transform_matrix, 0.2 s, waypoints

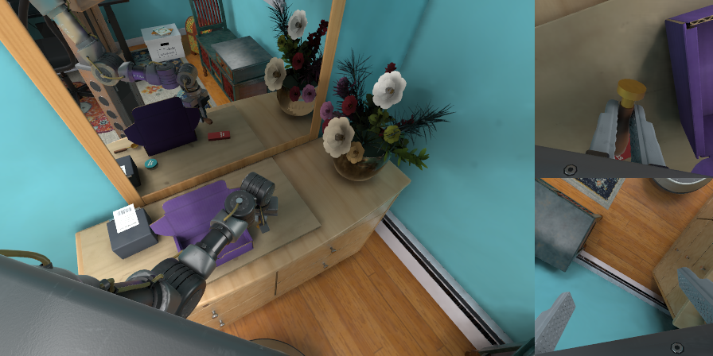R 378 -509 1229, 0 0 -100, 0 100 0, 110. L 538 166 803, 13 2 -99, -25 97 -1, 14. Base. Head 16 52. Camera 123 21 1583, 59 17 -79, 28 -96 0
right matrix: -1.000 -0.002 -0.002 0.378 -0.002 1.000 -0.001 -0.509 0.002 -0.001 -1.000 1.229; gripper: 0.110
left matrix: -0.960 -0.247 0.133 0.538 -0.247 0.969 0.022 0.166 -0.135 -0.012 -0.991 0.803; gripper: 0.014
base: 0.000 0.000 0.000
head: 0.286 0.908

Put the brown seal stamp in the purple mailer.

right matrix: -1.000 -0.002 -0.001 0.377 -0.002 1.000 -0.001 -0.509 0.001 -0.001 -1.000 1.229
left matrix: -0.884 -0.451 0.121 0.508 -0.450 0.892 0.039 0.188 -0.125 -0.020 -0.992 0.838; gripper: 0.000
